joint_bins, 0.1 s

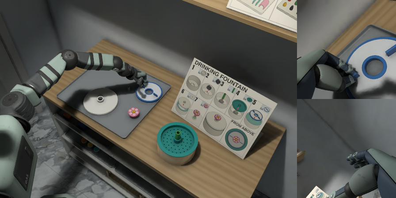R joints 136 123 51 132 9 -2 -12, 445 -334 341, 54 83 16, 83 -55 4, 81, tips 13 -10 103, 18 89 104, 3 90 105, -11 90 102. L joints 98 61 50 60 35 7 -32, 560 583 30, 12 -10 -99, -64 -77 0, 0, tips 12 -34 104, 20 -43 106, 6 -45 104, -8 -34 51. Torso joints 674. Camera 503 -506 1193, 5 65 -76, 100 -8 0

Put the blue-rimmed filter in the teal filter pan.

128 128 128 128 128 128 128 255 128 128 128 128 128 128 128 128 128 128 128 128 132 129 128 130 131 129 127 0 128 128 128 128 128 128 128 128 128 128 128 127 128
